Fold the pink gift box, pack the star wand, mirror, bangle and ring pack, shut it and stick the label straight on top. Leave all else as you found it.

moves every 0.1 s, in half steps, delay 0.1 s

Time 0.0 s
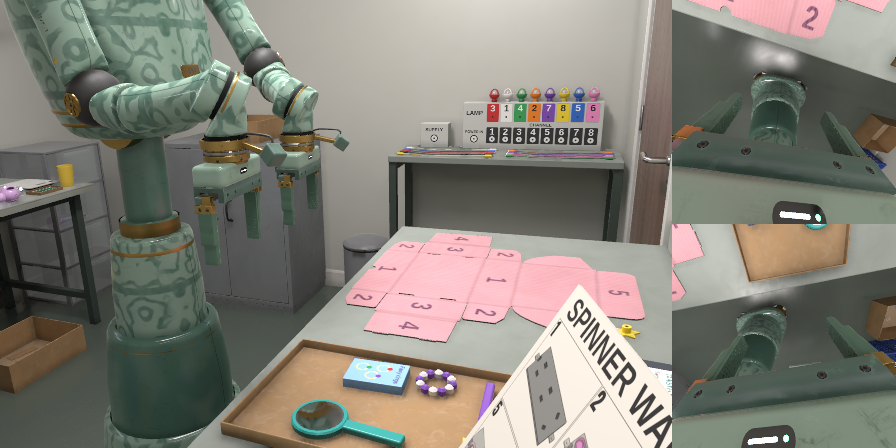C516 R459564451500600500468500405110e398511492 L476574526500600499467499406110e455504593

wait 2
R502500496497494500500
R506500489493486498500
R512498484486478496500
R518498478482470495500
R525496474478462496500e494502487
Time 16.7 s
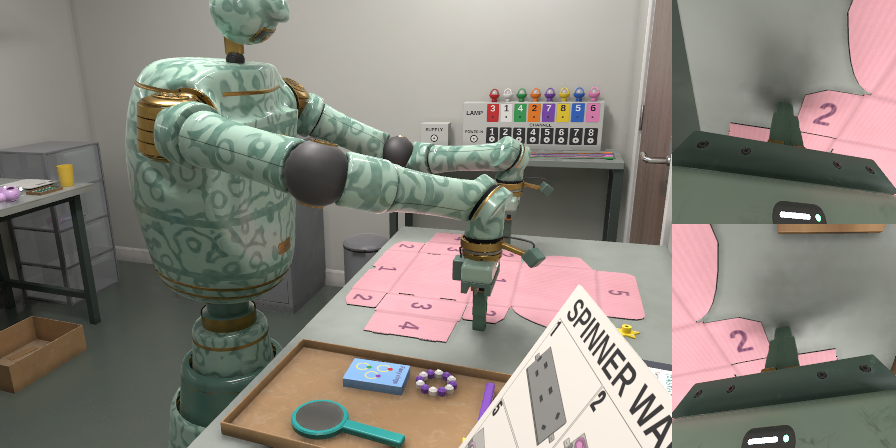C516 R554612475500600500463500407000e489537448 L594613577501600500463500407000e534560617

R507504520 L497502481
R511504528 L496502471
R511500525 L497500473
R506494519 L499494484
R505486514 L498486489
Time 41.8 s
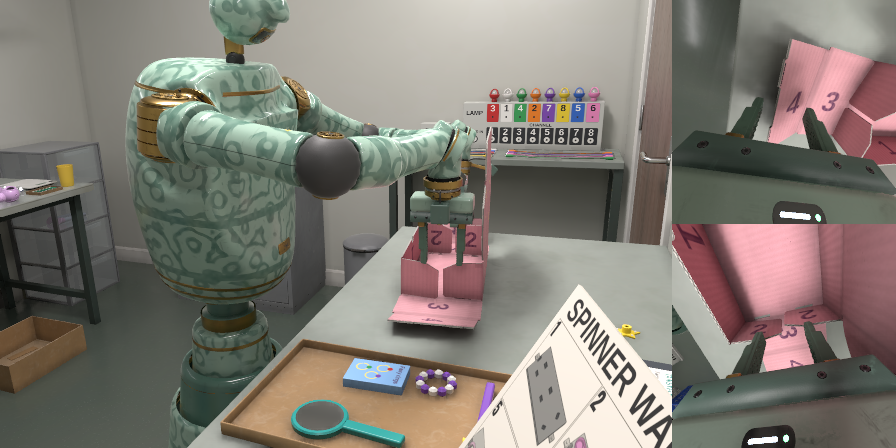C516 R543594507501600501596499472054e493536453 L567605599494598480473479406056e517556657

L503500473
L500492470506500497500
L496486474511500498497
L496482474514500495500
L496482471514500495489
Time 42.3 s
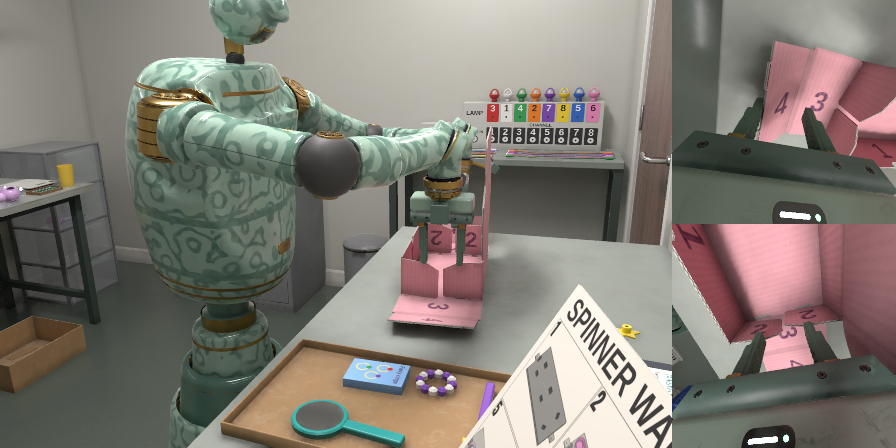C516 R543594507501600501596499472054e493536453 L567603593496599486473485405054e520557654

L494486473516500497500
L496490477514500498500
L499496487511500498500
L502502496509500498500
hold
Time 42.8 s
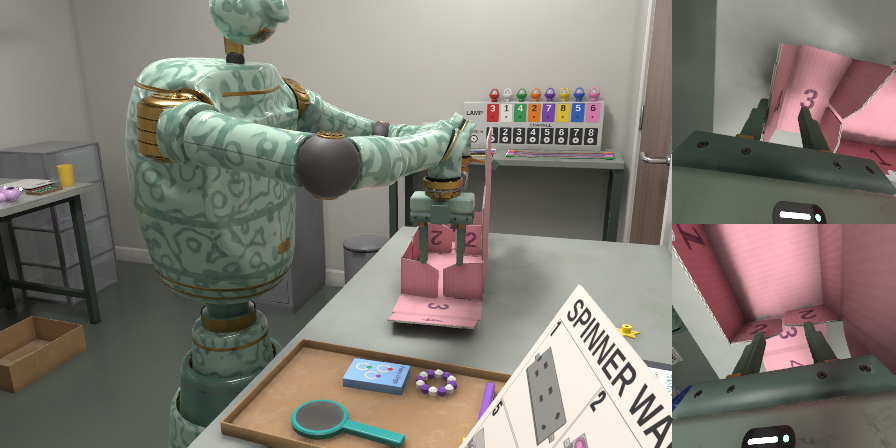C516 R543594507501600501596499472054e493536453 L565600588500600499472499404043e525554648

hold
L501502499500500500460
L501502499500500500460
L501502499500500500466
hold
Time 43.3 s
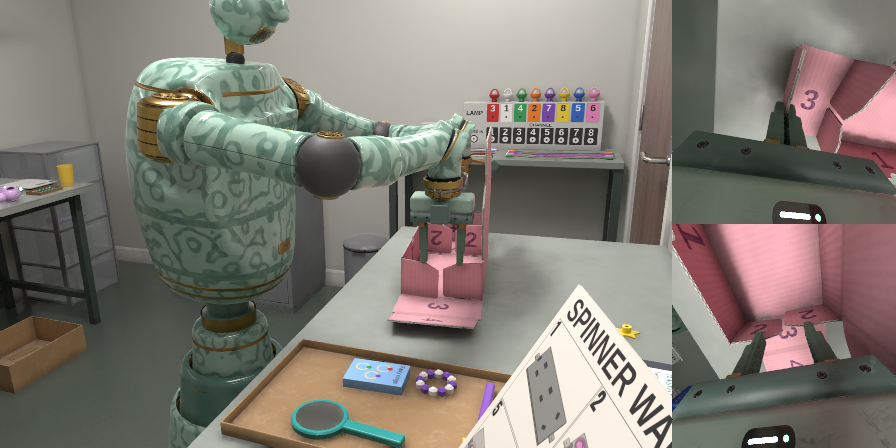C516 R543594507501600501596499472054e493536453 L565600588500600500472500404003e526554647

hold
R500516497
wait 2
L500486497
L500466494
L498446483
L495434470
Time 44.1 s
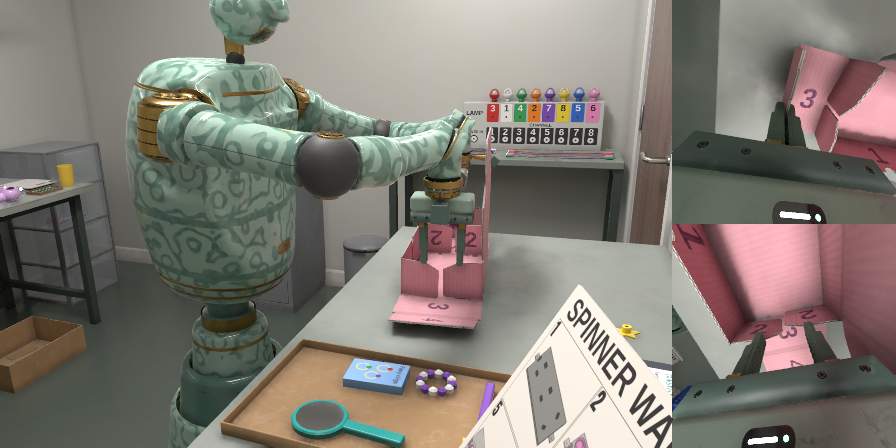C516 R543594507501600501596499472054e493536453 L565596587500600500472500404002e527552647

L488434451
L485442435e529474460
L484458428
L483472430
L489486448
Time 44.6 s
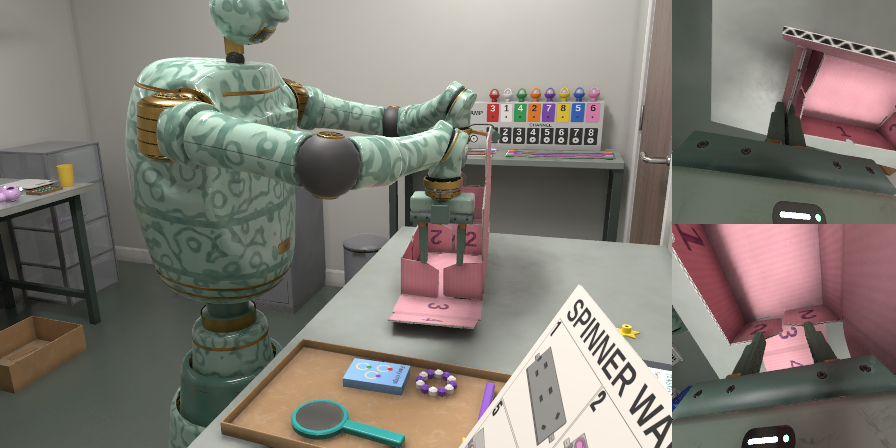C516 R543594507501600501596499472054e493536453 L561580573500600501473501404002e536542636

L496496474496500498518
L499500490
hold
hold
L504496504500500500494
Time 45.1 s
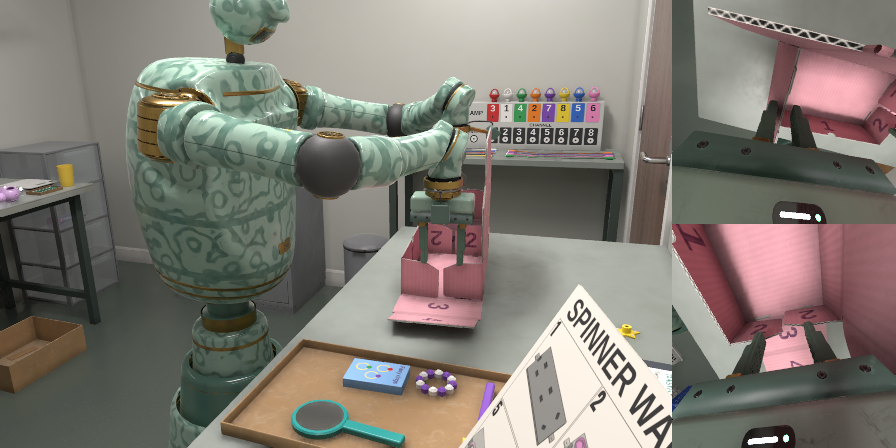C516 R543594507501600501596499472054e493536453 L559579568500600500473500404020e537541634

L510474532
L516458563
L521474589e472488565
L520498595e465508563
L514506560e477506540
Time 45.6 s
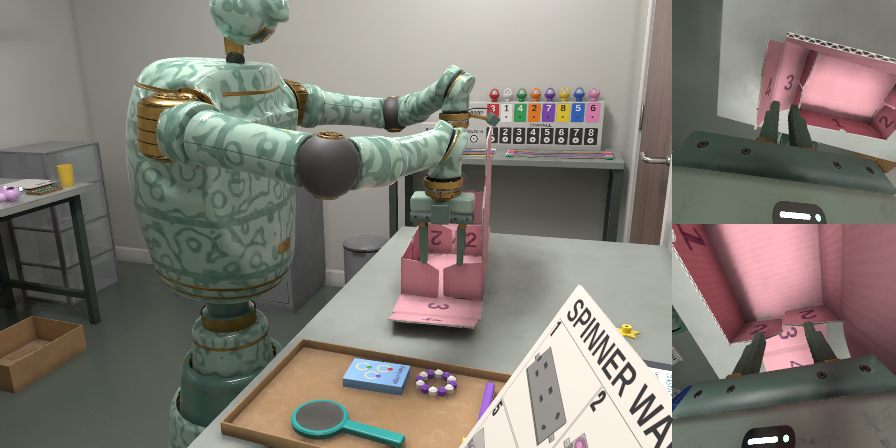C516 R543594507501600501596499472054e493536453 L563573580501600499473500404014e533538643

L506504519
hold
L501500499
L503502506
L512516540
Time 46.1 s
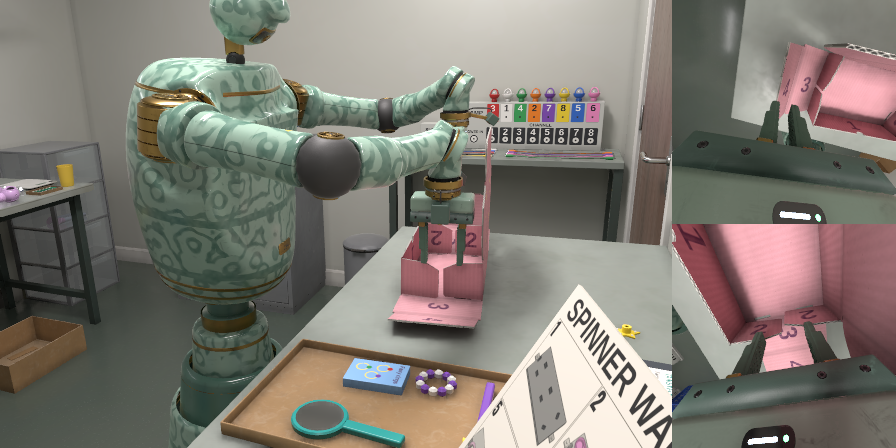C516 R543594507501600501596499472054e493536453 L564574588500600499473500404014e530538649

L520534570500500500506
L516562553
L505584514
L493588466501500501500
L485574435501500501520e509552459
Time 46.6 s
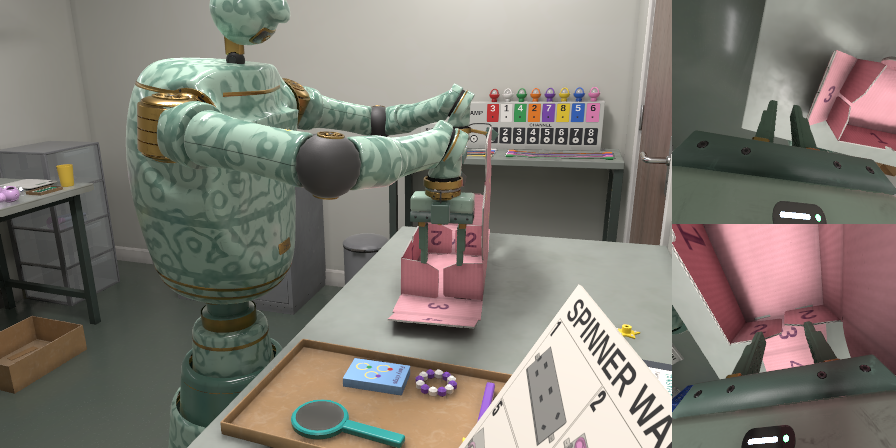C516 R543594507501600501596499472054e493536453 L567586599500600499473499404020e524545655

L485526441e513528464
L488482454499500499516
L491464460
L489468458500500500506
L490476453
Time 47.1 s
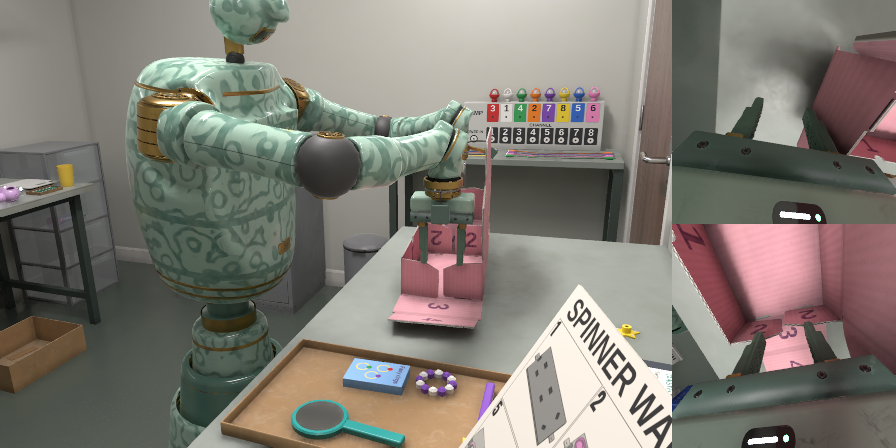C516 R543594507501600501596499472054e493536453 L563590584500600499473499404062e529549645

L489484448
L488498451
L489512458500500500492
L493524463496500493500
L496534466495500486495e491542484
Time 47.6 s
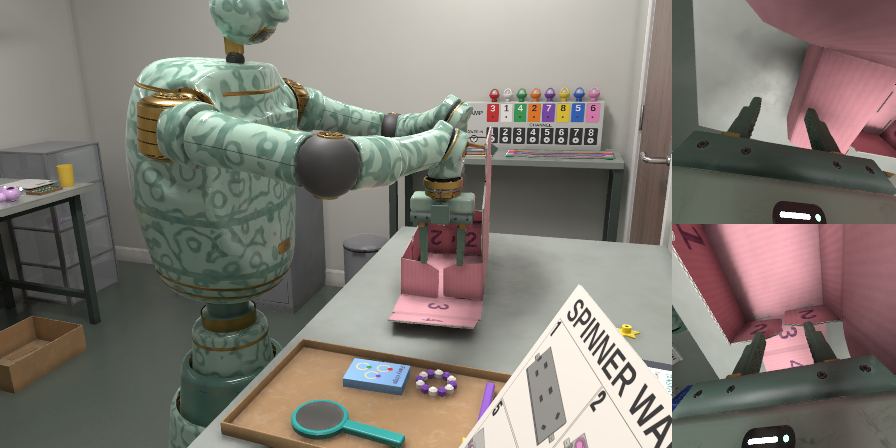C516 R543594507501600501596499472054e493536453 L560589573501600500473500404053e533548638

L499536463494500481500
L503538465493500477495
L507538472493500474500
L511536482494500473493
L515534492492500473500
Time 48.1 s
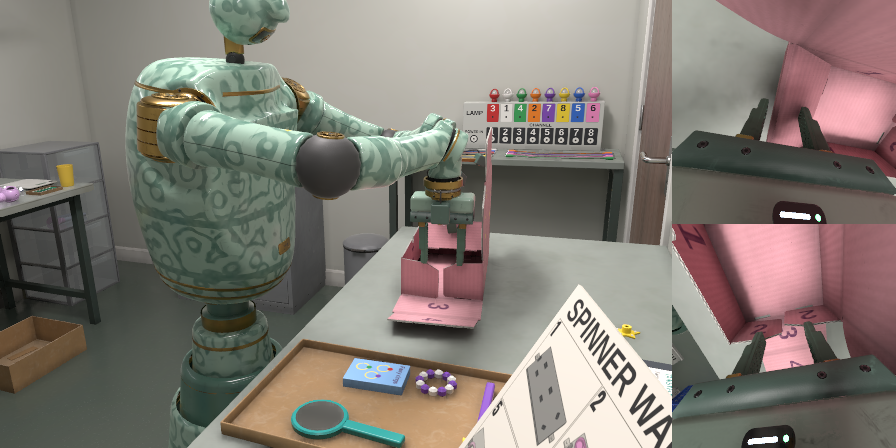C516 R543594507501600501596499472054e493536453 L559597563520598494472500404043e530559635

L517534501492500473489
L518532505494500476500
L517530507494500478490
L512520513498498486488
L508514515500498494492
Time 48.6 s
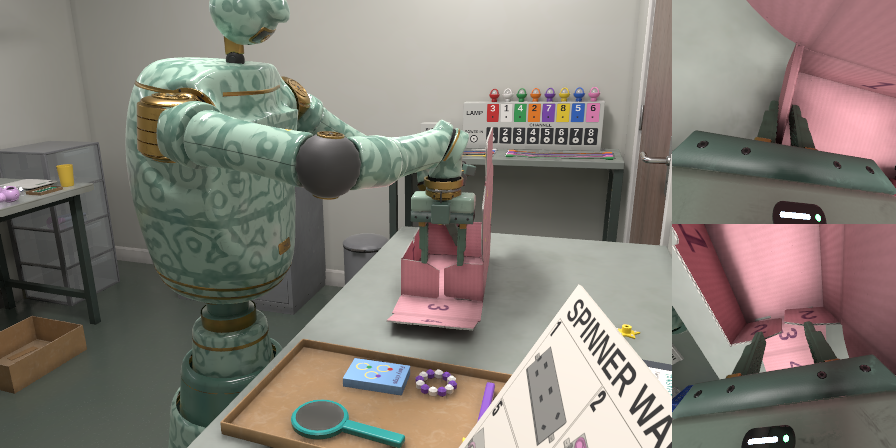C516 R543594507501600501596499472054e493536453 L563605563542590486472499404016e523567639

L506510513
L505512509
L505522509
L505534509
L505544509
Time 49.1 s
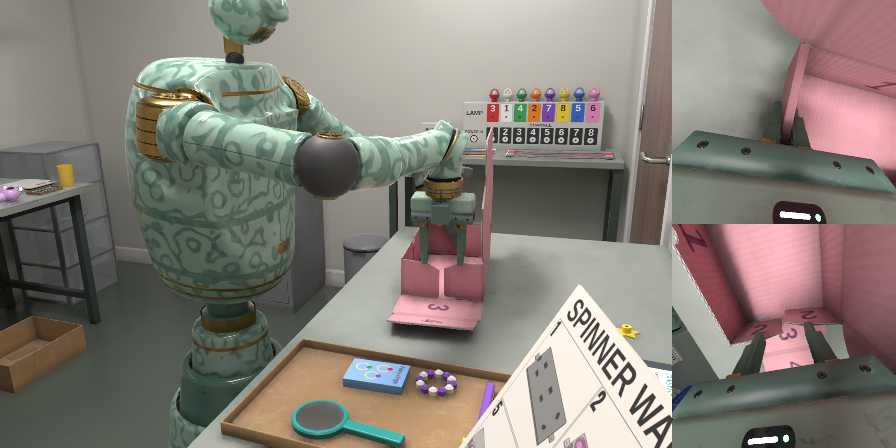C516 R543594506501600501596499472054e493536453 L564606564545588485472498404010e521568641

L505546509
L504538507
hold
hold
L507530507503498500500
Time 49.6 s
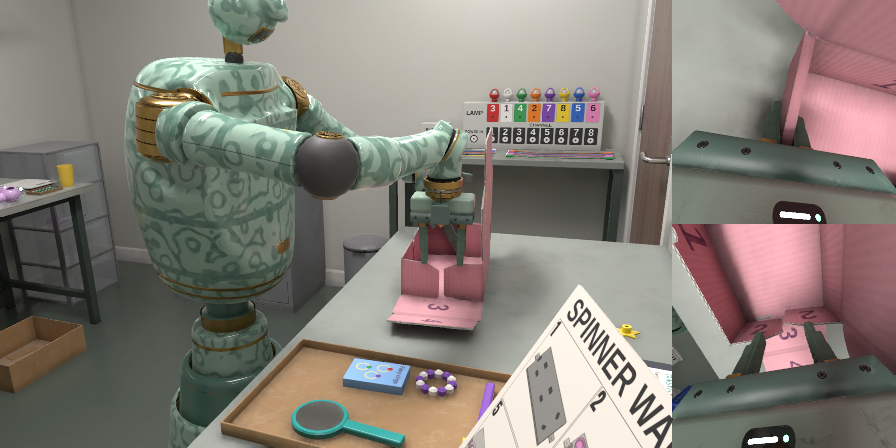C516 R543594506501600501596499472054e493536453 L564609564544589486472498404010e520569641

hold
R499510499 L507528507503498500503
R495478494499506501500 L507524507
R491446484499516501500 L507518507
R488454468499532501500
R484486455501548501500
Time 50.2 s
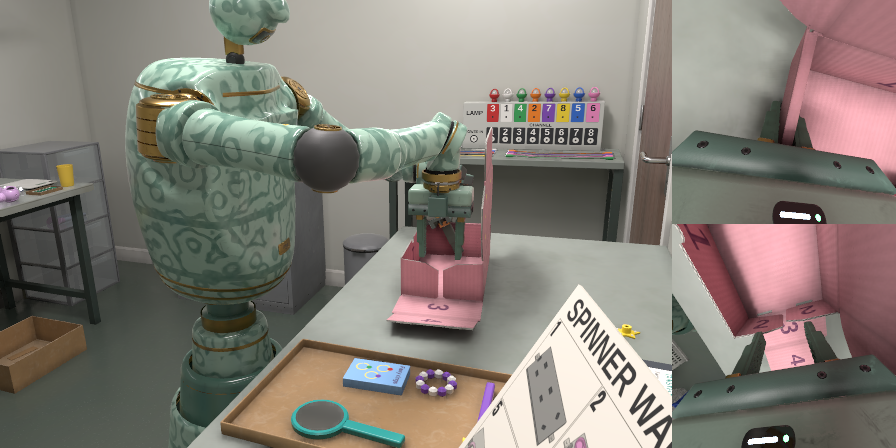C516 R541586504501600500593499463055e491529449 L563609564542590487472499404013e521569640

R483506448501556501500
R483508445499558501500
R484508450501558501500 L507516505
R484512452504556502500
R487514455505556503500
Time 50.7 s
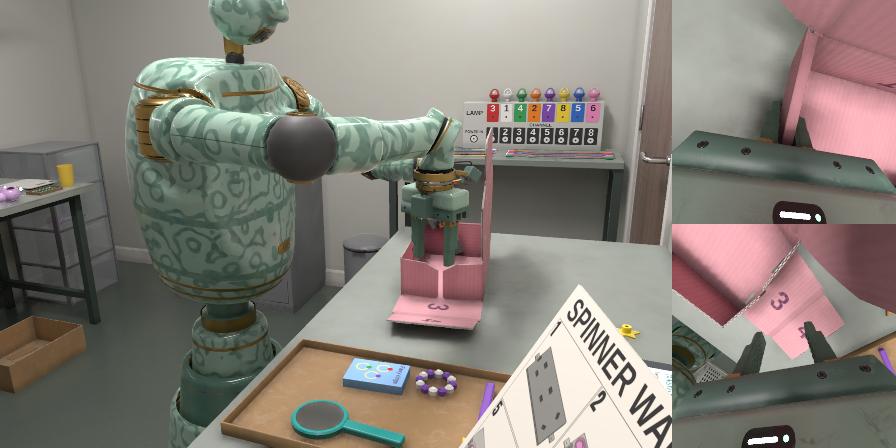C516 R536587491500600501565500424055e484527440 L563609564542590487472499404013e521569640

R489514458505556503500
R493514463508554503500
R495516464511554503500
R498518464511556503500
R499520466510554502500
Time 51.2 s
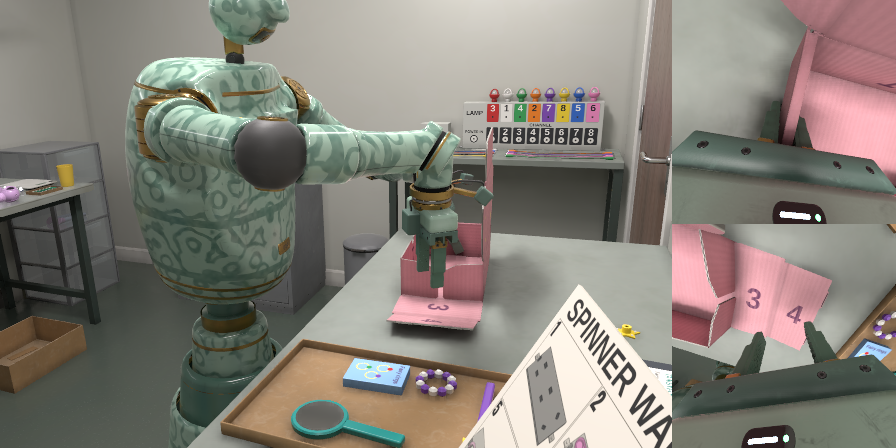C516 R533591479501600509517508402055e475528432 L563609564542590487472499404013e521569640

R499526469511552501500
R499538474511546501500
R501568486510528502500
R503590497508512500500
R503564503
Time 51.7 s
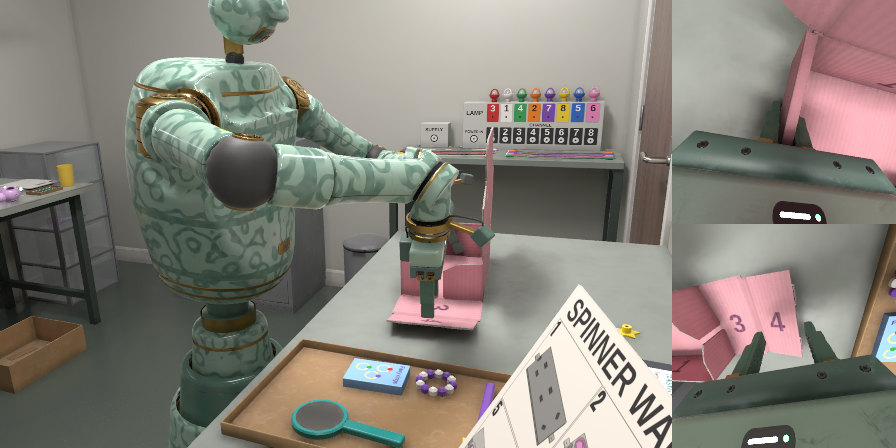C516 R532602472505598518474519405055e468533427 L563609564542590487472499404013e521569640

hold
R503502503
hold
hold
hold
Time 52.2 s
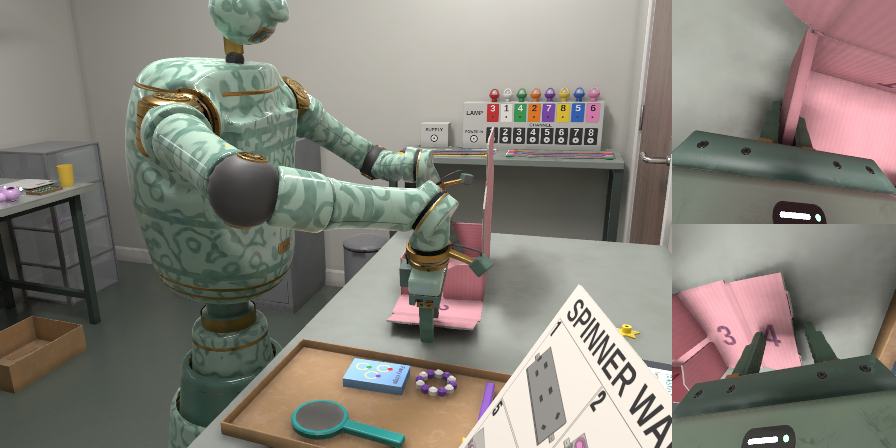C516 R532610472505598520473521406055e468538428 L563609564542590487472499404013e521569640

R503500500
R504502499
hold
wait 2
R502500511500502500500
R503498521500504500500
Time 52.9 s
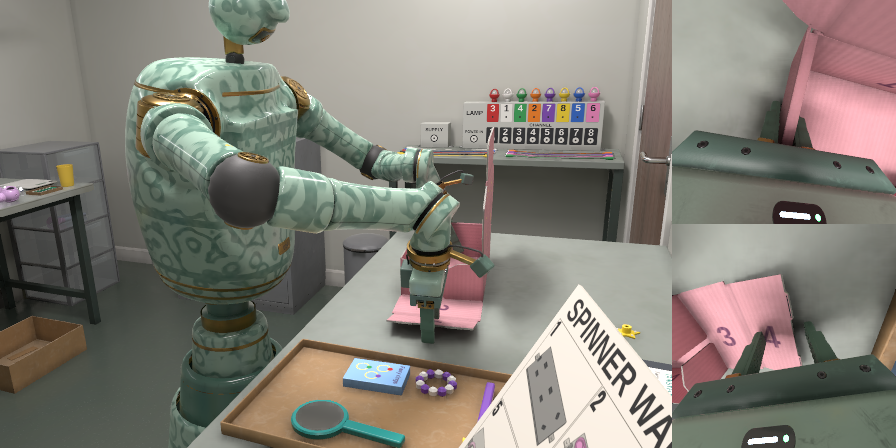C516 R533610472506598520473521406055e468538428 L563609564542590487472499404013e521569640

R504486523496502501500
R507472523489500502500
R511464530486500505500
R513464539484500506487
R515470543486500505500
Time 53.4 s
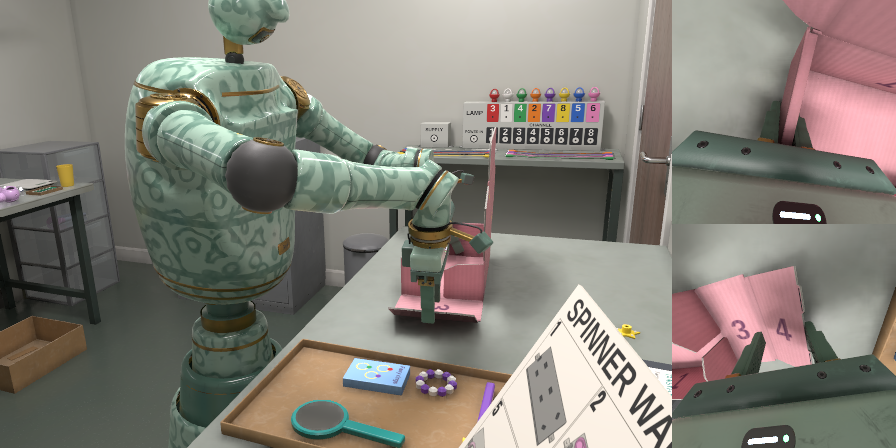C516 R534603479504599511471512405056e473534431 L563609564542590487472499404013e521569640

R513478542487500504500
R510490526490500504500
R505500512493500504500
R503504503
R501504501499500501500
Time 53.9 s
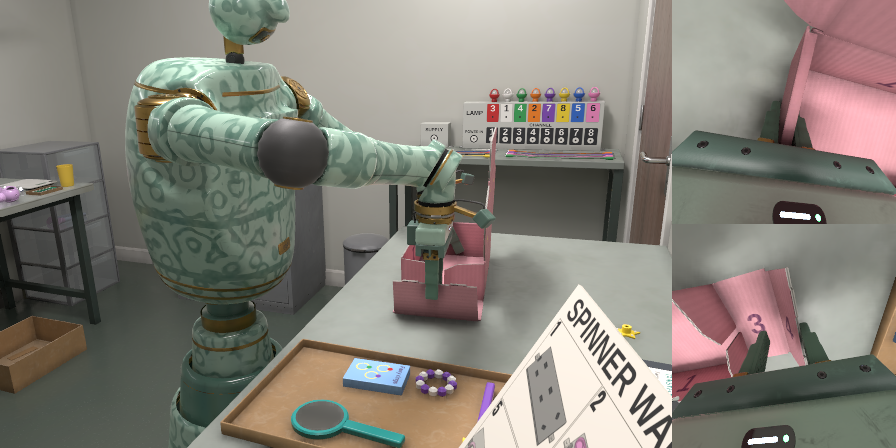C516 R536599485500600500471500404043e482528438 L564609564542590487472499404013e521569640

L505516503
R501502501500500500460
R501500501500500500460
R501500501500500500460
hold
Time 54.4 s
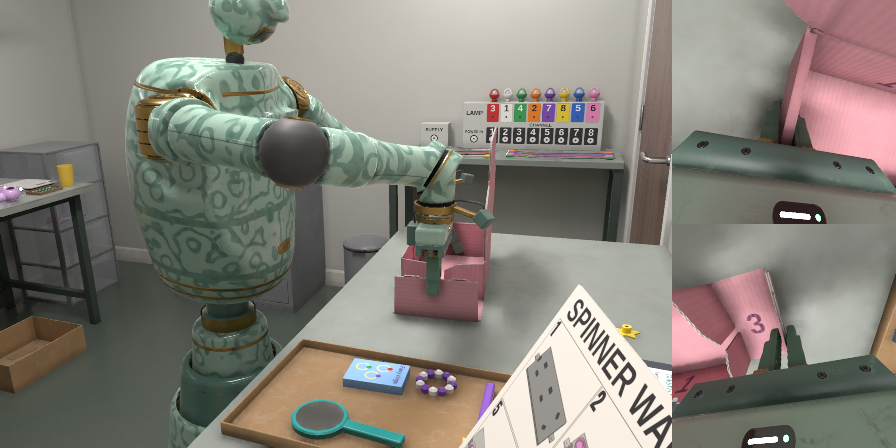C516 R536599486500600500471500404003e483528439 L564609564542590487472499404013e521569640

R503504497
hold
hold
hold
R504486499
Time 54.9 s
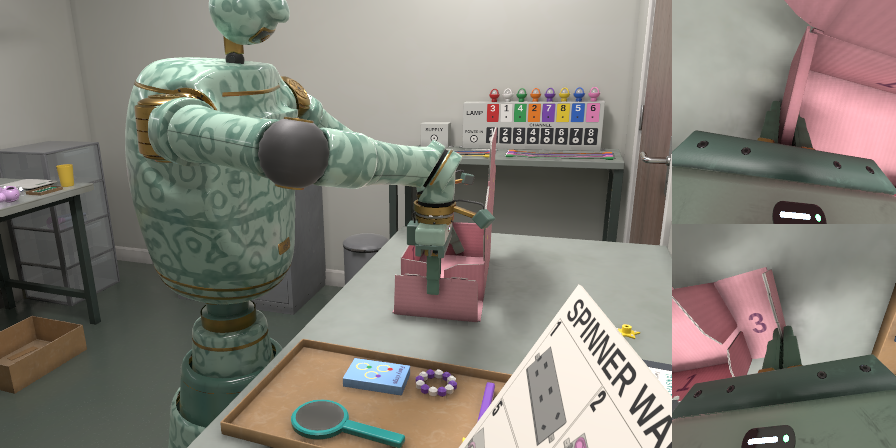C516 R536599486500600501471501404002e483529439 L564609564542590487472499404013e521569640

R505468503
R508448515
R511434528500502500500
R516432548
R521442562
